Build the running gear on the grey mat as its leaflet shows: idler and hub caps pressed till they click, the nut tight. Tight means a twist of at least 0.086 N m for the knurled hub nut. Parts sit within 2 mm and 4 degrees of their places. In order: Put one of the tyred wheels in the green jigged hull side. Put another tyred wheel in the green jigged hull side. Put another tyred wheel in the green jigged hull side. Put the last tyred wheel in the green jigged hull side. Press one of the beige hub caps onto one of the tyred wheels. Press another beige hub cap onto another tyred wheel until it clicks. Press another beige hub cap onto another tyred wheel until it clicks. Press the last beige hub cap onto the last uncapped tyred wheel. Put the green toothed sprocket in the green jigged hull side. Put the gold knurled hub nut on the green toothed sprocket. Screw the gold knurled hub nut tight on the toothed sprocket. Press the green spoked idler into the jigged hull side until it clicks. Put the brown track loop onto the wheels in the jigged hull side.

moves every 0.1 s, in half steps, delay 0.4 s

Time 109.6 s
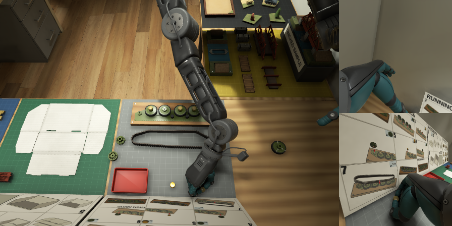C559 R519688291515594468416495446004t517533607i518560608m507543575r490540566e502616401 L579593293447563442436515575096t515512623i521394624m504394625r487393622e629622401

R500502502m500500497r500500497
R500502500m500500497r500500497
Rt500505498m500500497r500501497
hold
Rm500500497r500501497
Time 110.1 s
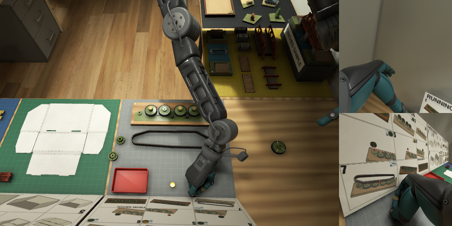C559 R519688291515594468416495446003t518533606i519559607m507544570r490540562e503615401 L579593293447563442436515575096t515512623i521394624m504394625r487393622e629622401

R500502502
hold
Rm500501498r500501499
R500498500
R500486502
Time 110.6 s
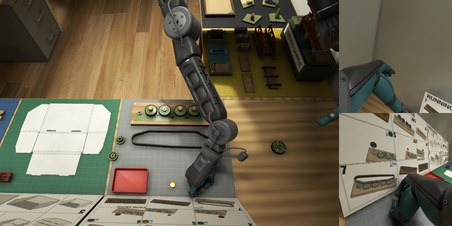C559 R519688291515594468416495446003t518533606i519559607m507544565r490542557e504615401 L579593293447563442436515575096t515512623i521394624m504394625r487393622e629622401

R498474506
R494468510
R493476522500492500500e416530503
R489484534502482500500
R479492543502476500500
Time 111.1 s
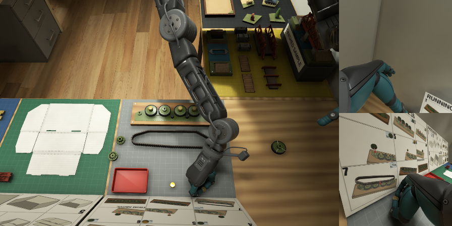C559 R519686291515594468416495446004t518533606i519559608m507545563r490543556e500617401 L579593293448563442436515575096t515512623i521394624m504394625r487393622e629622401

R478490553502472500500
R472492567502466500500
R466492577502462498500
R462494581502460498500e378508554
R464492579502460498500e388494553
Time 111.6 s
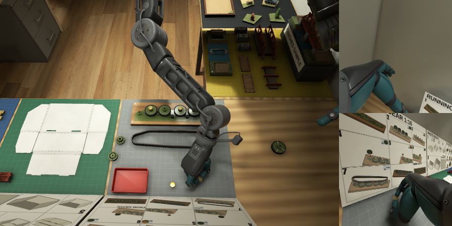C559 R516680299518594470424494435004t518533606i519559608m507545563r490543556e476626403 L578593293447563443436515575096t515512623i521394624m504394625r487393622e629622401

R464490579502460500500
R466490579502460500500
R464490579502460498500
R464490577502460498500
R464490577502460498500
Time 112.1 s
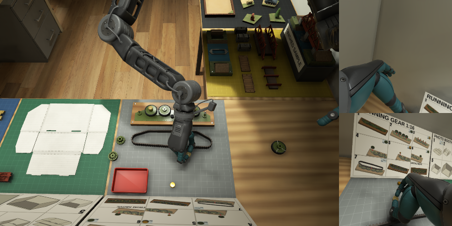C559 R507677319527594478450494413004t518533606i519559608m507545563r490543556e445630416 L579593293447563442436515575096t515512623i521394624m504394625r487393622e629622401

R466490577502462498500e428450558
R464492575502462498500
R464494573502462498500
R464498575502462498500
R470502567502468500500
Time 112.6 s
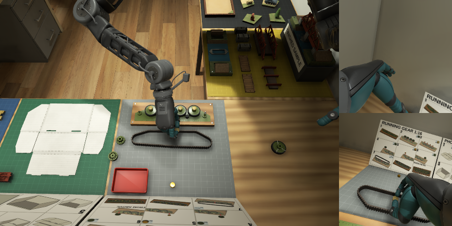C559 R498674341532594489484494401004t518533606i519559608m507545563r490543556e422624432 L579593293447563442436515575096t515512623i521394624m504394625r487393622e629622401

R476506551502476500500
R485506530500484498500
hold
hold
R500500498502500500500
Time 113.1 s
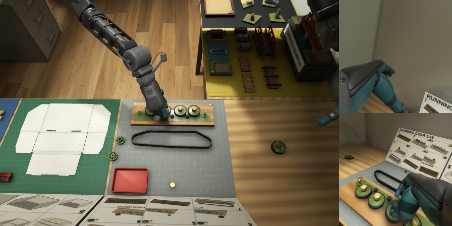C559 R489674360534594501516495401004t518533606i519559608m507545563r490543556e408610447 L578593293447563443436515575096t515512623i521394624m504394625r487393622e629622401

hold
hold
hold
Rt500506498i501492496
R498504498t501509496i502490494
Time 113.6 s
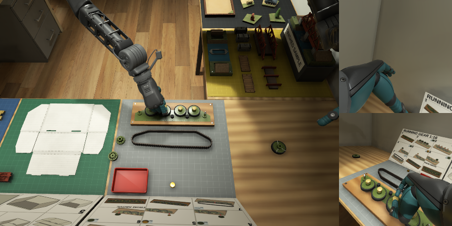C559 R488674363534594503521495402004t518533606i519559608m507545563r490543556e406608450 L579593293447563442436515575096t515512623i521394624m504394625r487393622e629622401

R496508496
R498510498t500511495i502489494
R500510500t500511495
hold
R500500500
hold
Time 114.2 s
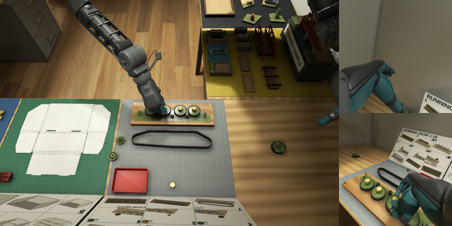C559 R487675363534594503521495402003t518533606i519559608m507545563r490543556e406608450 L579593293447563442436515575096t515512623i521394624m504394625r487393622e629622401

hold
hold
hold
hold
hold
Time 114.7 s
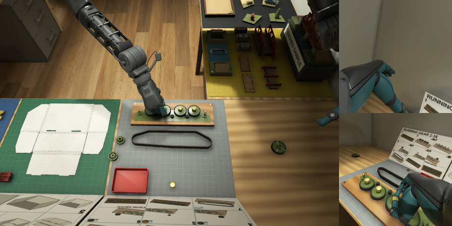C559 R488676363534594503521495402003t518533607i518559608m507545563r490543556e407608450 L579593293447563442436515575096t515512623i521394624m504394625r487393622e629622401

R500504500
R500508500500498500500
R500512500
R500516502
R500518502500500500500
R500522502
R502500500500500500500
hold
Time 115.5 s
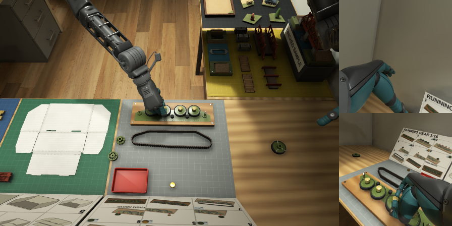C559 R488676363535594503522495403004t518533606i518559607m507545563r490543556e407608450 L578593293447563442436515575096t515512623i521394624m504394625r487393622e629622401

R502500500
hold
hold
hold
Rt501509495i502491495
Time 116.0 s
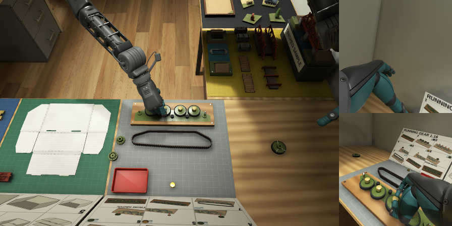C559 R487676363535594502522494403004t518533607i518558608m507545563r490543556e407608450 L578593293447563442436515575096t515512623i521394624m504394625r487393622e629622401

Rt500504498i500496498
R502500500t500499500i500501500
Rt500496501i500503500
Rt500494501i500505500
Rt499493500i499509500m500499505r500499504
Rt499497499i499506500m500500506r500499505
Rm500500506r500499505
Rt500501500m500500506r500499505
Rr500499505
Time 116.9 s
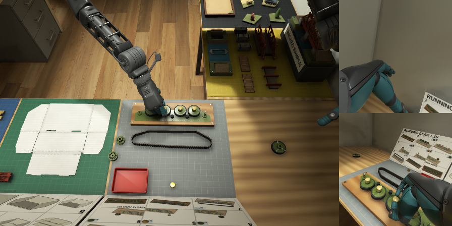C559 R488676363535594502522494403011t518528607i518563608m507545563r490543556e407608450 L579593293447563442436515575096t515512623i521394624m504394625r487393622e629622401

R500496500m500500503
R500474500
R500450500
R498444498m500500501
R498454500
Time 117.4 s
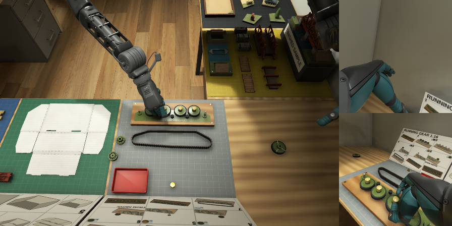C559 R488676363535594502522494403014t517526607i517567608m507544573r490541565e407608450 L579593293447563442436515575096t515512623i521394624m504394625r487393622e629622401

R502470500
hold
hold
hold
Ri500501502
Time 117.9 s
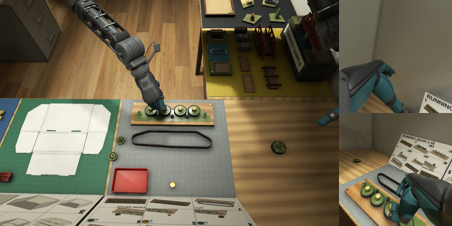C559 R488665363535594502522494403014t517526607i517567608m507544574r490541566e405604451 L579593293447563442436515575096t515512623i521394624m504394625r487393622e629622401

Rt501495508i499507510
Rt501482516i497521516
Rt501471516i498528513
Rt498469507i500527504
Rt498481501
Rt497490499i500507499
hold
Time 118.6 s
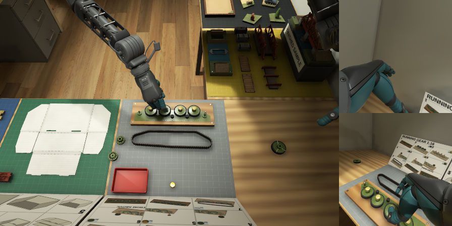C559 R488664363535594502522494403034t518514620i515584623m507544574r490541566e405604451 L579593293447563442436515575096t515512623i521394624m504394625r487393622e629622401

hold
hold
R476500489502504500500t500511501i500490502
R449500474504506498500i500489502
R423498460504506496500t500514501i500486501
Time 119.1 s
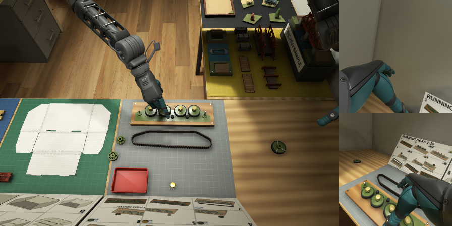C559 R488664363535594502522494403072t515488623i515606624m507544574r490541566e405604451 L579593293447563442436515575096t515512623i521394624m504394625r487393622e629622401

R409498453502508496500t500512500i500489500
R400498449504510496500t500512500i500490500
R398500447504510496500t500512500i500490500
R400500447504510496500t500501500i500499500
R402506447504510496500t500505500i500495500m500500499
